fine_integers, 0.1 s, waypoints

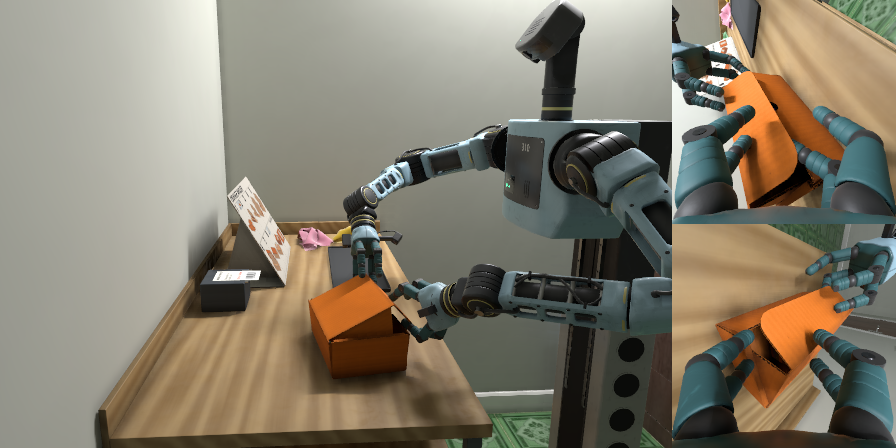R 439 -3 116, -2 74 -67, -4 67 74, 61, tips 19 -39 131, 19 38 131, -19 38 131, -19 -43 131. L 370 135 88, 42 -75 -51, -33 39 -86, 59, tips 19 38 131, 19 -38 131, -19 -45 130, -19 8 122. Base. Camera 548 1082 490, -3 -98 -22, -100 4 -1
43889,-307,11583,645,-28693,-12675,6068,1852,-3872,13148,1857,3816,13114,-1857,3790,13108,-1857,-4311,13058,36989,13548,8753,-7718,24432,-14306,5938,1858,3778,13095,1857,-3780,13101,-1857,-4512,13005,-1857,807,12201,0,0,0

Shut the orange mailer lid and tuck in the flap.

44053,343,11175,620,-29306,-11046,6006,1853,-3833,13103,1857,3544,13114,-1857,3514,13108,-1857,-3630,13108,37667,13451,7831,-8136,24731,-14328,5871,1858,3760,13094,1857,-3715,13058,-1857,-3160,13109,-1857,6560,12722,12,14,-3
